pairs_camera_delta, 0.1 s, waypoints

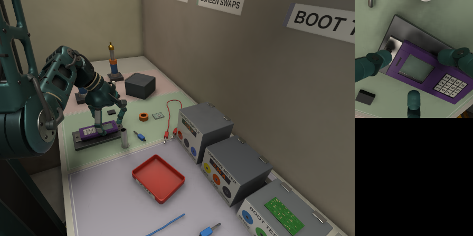R -249 20 643, -7 79 60, -87 25 -43, 65, tips 0 -40 153, 36 21 152, -36 21 152. Base. Camera 468, 7 -79 -61

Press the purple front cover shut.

position x=+2 y=-7 z=-5 grip=+7 thumb thumb_x=+0 thumb_y=-4 thumb_z=+0 index index_x=+2 index_y=+1 index_z=+0 middle middle_x=-2 middle_y=+1 middle_z=+0 | base forward=+0 left=+0 turn_left=+0.0
